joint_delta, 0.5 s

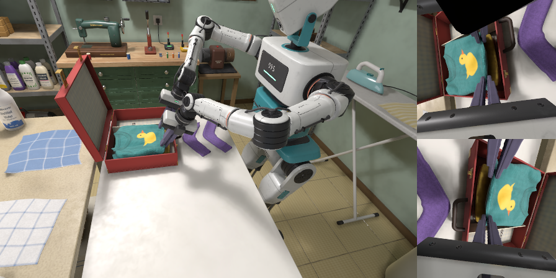R joints 106 22 -121 96 75 -58 -7, 572 -101 82, 44 -1 -90, 90 -2 44, 6. L joints 92 26 -103 93 -109 54 -19, 575 25 83, 41 -27 -87, -90 2 -43, 6. Torso joints 344. Base. Camera 618 729 681, -24 -74 -63, -96 26 7

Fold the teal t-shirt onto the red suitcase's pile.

R495499501495511498490501 L498497499498506504498501 B500500500
